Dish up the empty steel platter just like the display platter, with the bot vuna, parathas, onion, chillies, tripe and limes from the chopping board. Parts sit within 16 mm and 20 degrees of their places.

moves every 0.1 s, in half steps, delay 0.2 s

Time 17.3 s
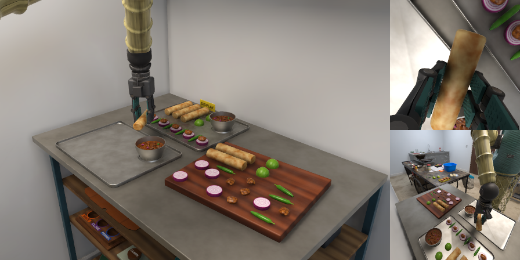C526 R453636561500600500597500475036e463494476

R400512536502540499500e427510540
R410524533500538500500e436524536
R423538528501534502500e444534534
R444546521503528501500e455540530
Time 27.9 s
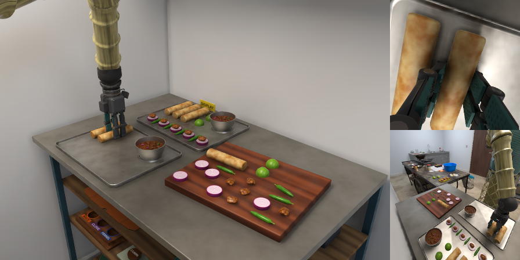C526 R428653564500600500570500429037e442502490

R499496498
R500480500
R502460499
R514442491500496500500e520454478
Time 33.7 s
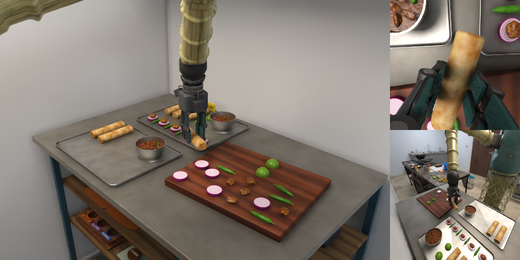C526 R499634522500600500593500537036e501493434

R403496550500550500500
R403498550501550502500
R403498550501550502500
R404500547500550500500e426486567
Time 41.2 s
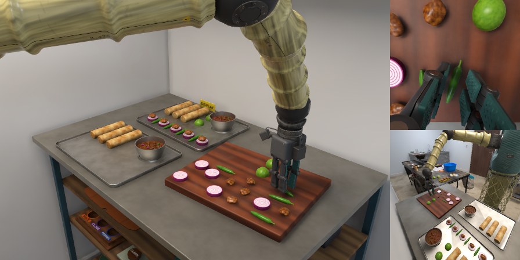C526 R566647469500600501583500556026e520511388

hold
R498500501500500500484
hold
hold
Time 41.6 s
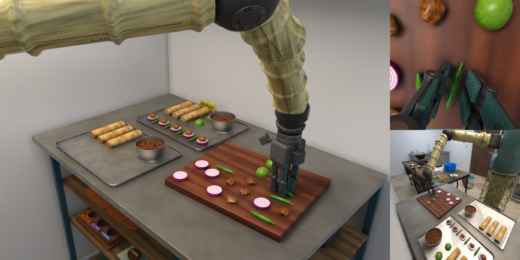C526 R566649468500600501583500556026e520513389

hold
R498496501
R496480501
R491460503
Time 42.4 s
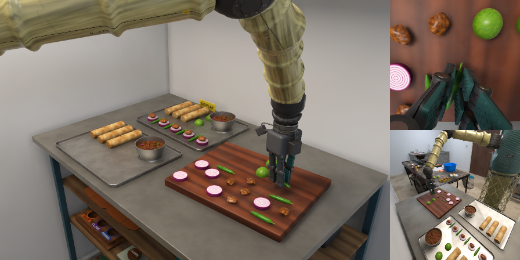C526 R561641470500600500584500555011e520508388

R401490544500520500500
R402494546500524500500
R401498544498524501500e481468555
R401498544499524503500e479472556
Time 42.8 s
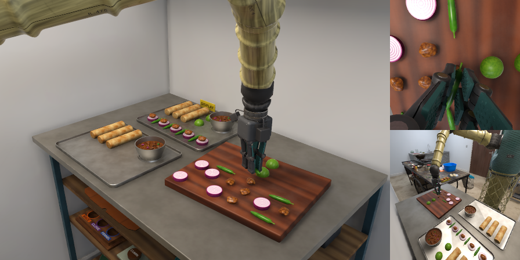C526 R542637479500600500590499543011e517498393

R401498544501524502500e474470561
R401498544500524500500e471470565
R399498545500524500500e467470570
R399498545501526502500e464474574
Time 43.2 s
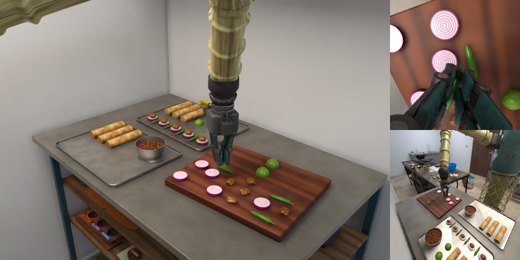C526 R520637489500600500597500525011e512491407

R401498544501526502500e459474573
R403498543500524500500e455476574
R403498543500524500500e450478578
R401498544500524500500e446480577
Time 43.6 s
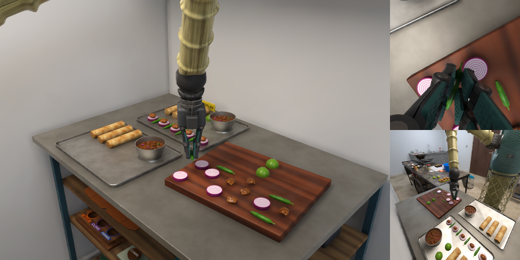C526 R498637499500600500600500506011e503484423

R401500544500524500500
R401498544501524502500
R401498544501524502500
R401500544500526500500e431488572
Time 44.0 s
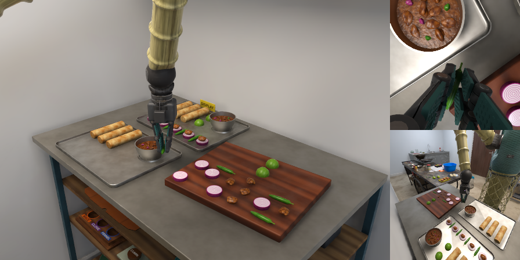C526 R476637509501600500599499487011e491479441

R403500543500526500500
R402498546501524502500
R402498546501524502500
R403498543500524500500e422492558
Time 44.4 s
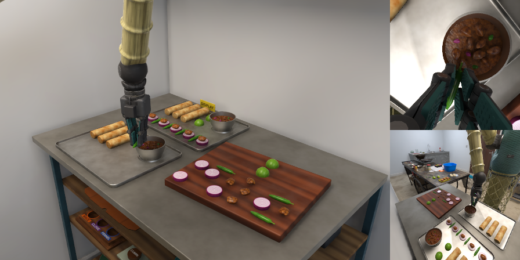C526 R454637519500600500595500468011e475476458

R401498544500524500500e423496553
R401500544500524500500e421500552
R403502543500524500500e419502548
R403502543502524499500e420504544
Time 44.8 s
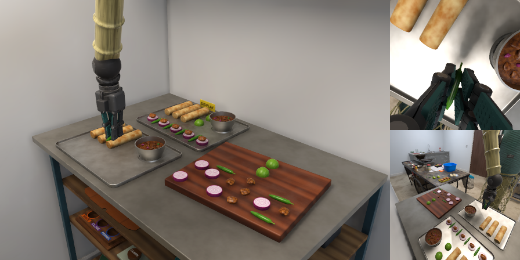C526 R432637529500600500587500451011e457475471

R403508543503524501500e419510542
R407516542501522502500e422522543
R419532536500518500500e429532541
R436544530500514500500
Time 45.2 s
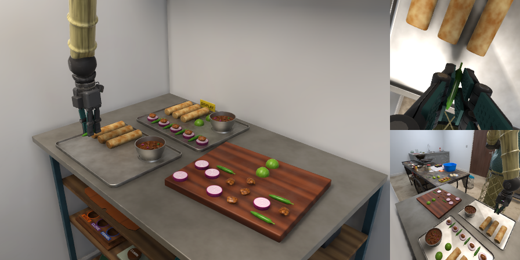C526 R411638538500600500577500436011e439476482

R461548517501510502500
R485540507
R498524501502502499500
R499506498
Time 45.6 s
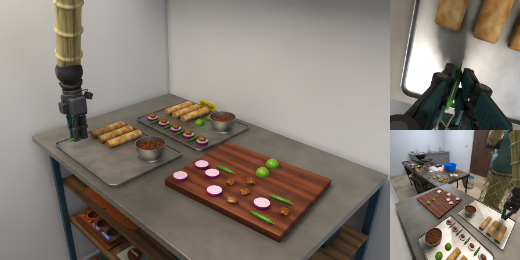C526 R399647544500600499570500429011e426484490

hold
hold
R504516501
R506530500
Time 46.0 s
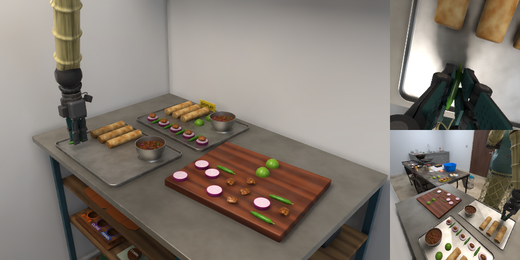C526 R399649544500600500570500428011e424486491

R502528499
R501518502500500500508
R497510499
hold
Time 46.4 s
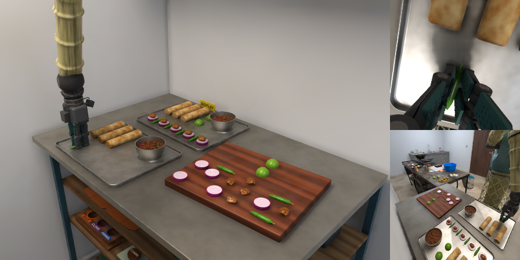C526 R399654544500600500570500428011e424490493

R500502500
R500498500
R500482500
R503462497500500500517e513470487
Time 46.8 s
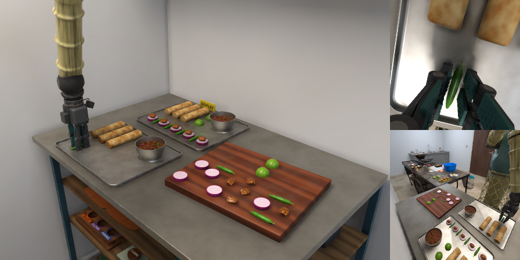C526 R399655544500600500570500428019e424491493

R518442490500504500500e526452476
R534434482500506500500
R559444468500510500500
R581458458500514500500
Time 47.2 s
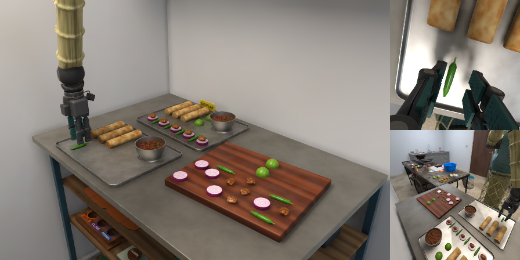C526 R402645542500600500568500427037e427484490

R592474452500518500500e562466460
R595488449498522501500e563476462
R597496448498524501500e558484466
R595498451500524500500
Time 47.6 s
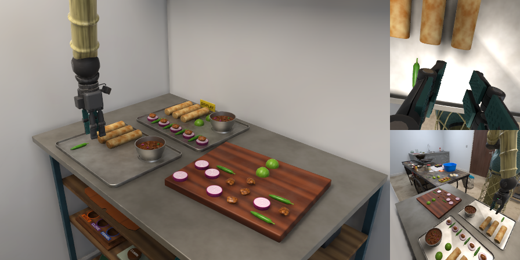C526 R420637533500600500559500420036e437473482

R595500449500522500500
R595500449500522500500
R595500449499524498500e557494462
R595500449497524499500e558496459
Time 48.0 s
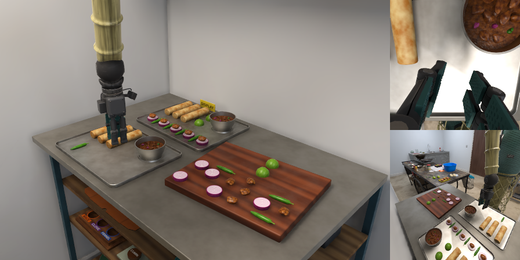C526 R441637522499600501544501410036e449470474

R595500449498522501500e557496457
R595500449500522500500e557498455
R595500449499524498500e555498452
R595498449499524498500
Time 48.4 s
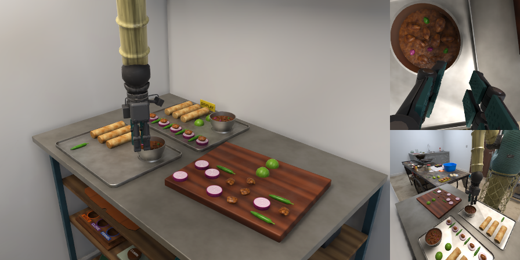C526 R462637510499600500527500404036e462469464

R595498449500522500500
R595500449500522500500
R595500449499522498500
R595500449499524498500e551508445
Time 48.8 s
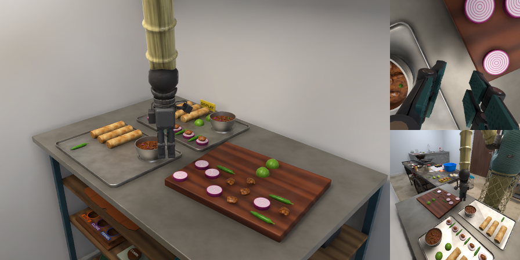C526 R483637499499600500510500400036e476469452

R593500450499524498500
R595500449500522500500
R595500449500522500500
R595500451499524498500e545516440
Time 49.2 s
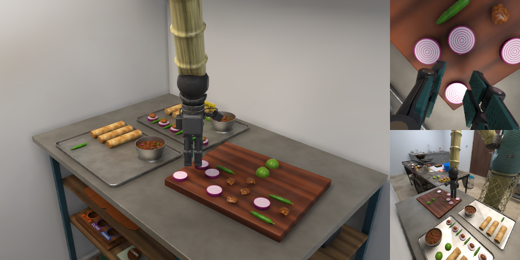C526 R505637487500600500492500400036e487471440

R593500450499524498500e543516439
R593498450500522500500e538518443
R595498449500522500500e535520446
R595500449499522498500e533522447
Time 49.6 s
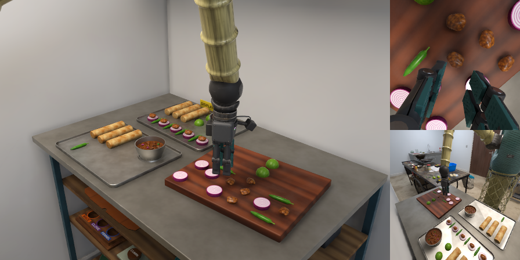C526 R526637476500600500474500403036e498474425

R592500452499522498500
R588502453499524498500
R578504457499522498500
R568508462500520500500
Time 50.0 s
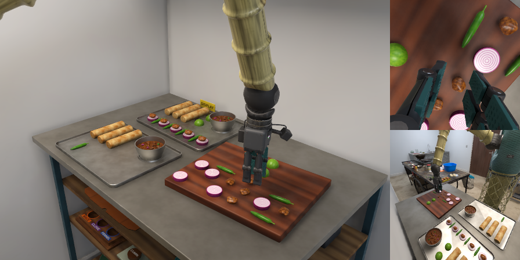C526 R547637465500600500458500409036e505479413

R557512470500516500500e519528475
R545514476499512498500e517528482
R528518484499508498500
R516520490499506498500
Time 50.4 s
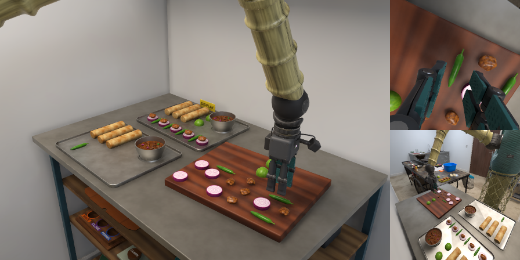C526 R562640457499600500446500416036e510485406

hold
R500502500
hold
R497498499
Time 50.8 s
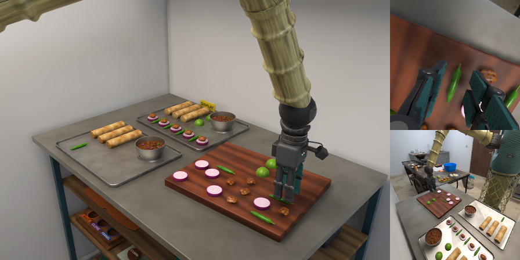C526 R565643455500600500442500418036e512490405

hold
hold
R496498501
hold
R496498501
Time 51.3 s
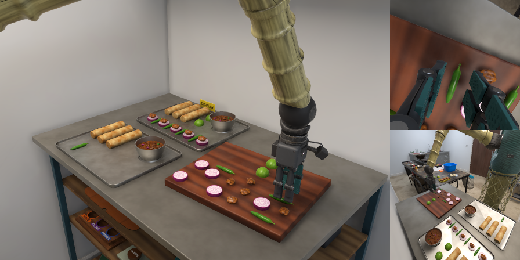C526 R565643455500600500442500418036e512490405

hold
hold
hold
R499514498500500500490
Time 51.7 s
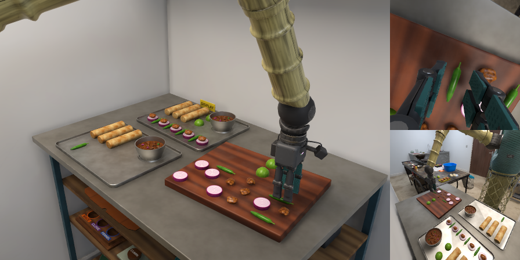C526 R564643455500600500443500418036e512489405

R499530498500502500500
R499532498
R500522500
R498508501
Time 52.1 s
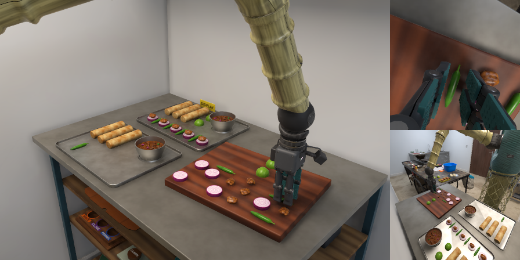C526 R564647455500600500442499419027e512492406

hold
hold
R499500503500500500483
hold
